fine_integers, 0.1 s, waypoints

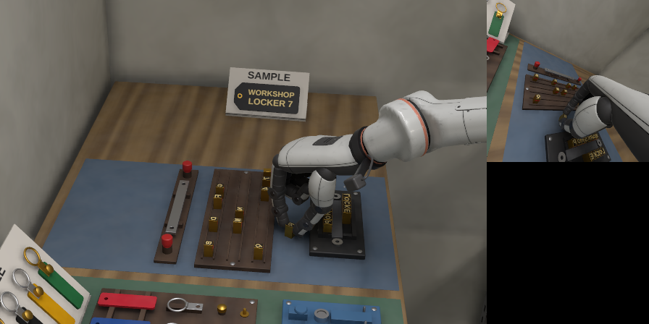R 529 -97 31, 17 -3 -98, 96 -22 17, 0, tips 22 51 177, 23 82 178, 9 62 104, -14 57 92, -30 55 83. Base. Camera 170 947 799, 34 -79 -51, -91 -41 3
52903,-9699,3051,23493,18721,1690,0,2156,5086,17659,2286,8188,17839,888,6208,10355,-1382,5716,9205,-3013,5534,8336,0,0,0

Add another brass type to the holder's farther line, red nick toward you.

52681,-9799,5450,23467,18719,1695,97,2256,6490,17261,2452,6995,17478,892,6216,9620,-1377,5707,8620,-2900,5637,7757,0,0,0
